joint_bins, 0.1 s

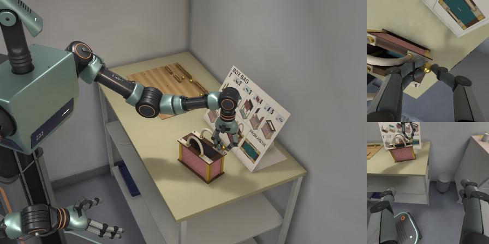R joints -21 46 137 70 -48 60, 412 -152 216, 50 71 -50, 82 -58 0, 126, tips 0 -75 146, 12 74 147, -12 74 147. L joints 47 16 60 12 -108 167, 623 379 152, 0 0 -100, 100 -7 0, 13, tips 0 15 145, 12 -14 146, -12 -16 146. Torso joints 804. Base. Camera 941 -820 1251, -30 72 -62, 92 39 1

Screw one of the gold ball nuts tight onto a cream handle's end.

128 128 128 128 128 128 255 128 128 128 128 128 128 128 128 128 127 128 127 128 129 129 0 128 128 128 128 128 128 128 128 128 128 128 128 128
